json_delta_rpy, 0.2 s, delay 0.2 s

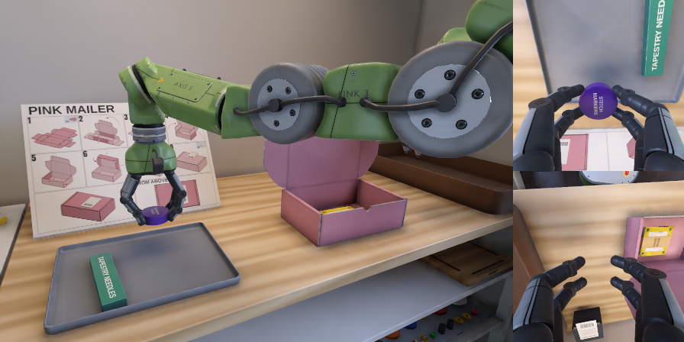R 543 -155 167, 5 13 -99, -7 99 13, 36, tips 18 -27 147, 18 26 146, -18 26 147, -18 -27 146. L 555 515 72, 0 0 -100, -7 100 0, 39, tips 19 27 146, 18 -28 146, -18 -27 146, -18 27 146. Base. Camera -78 540 353, 89 -34 -29, -35 -94 3

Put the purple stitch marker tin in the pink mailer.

{"left": {"position": {"x": -6.8, "y": -18.7, "z": 19.6}, "rotation": {"roll": 0.0, "pitch": 0.1, "yaw": 5.0}, "grip": 0.19}}
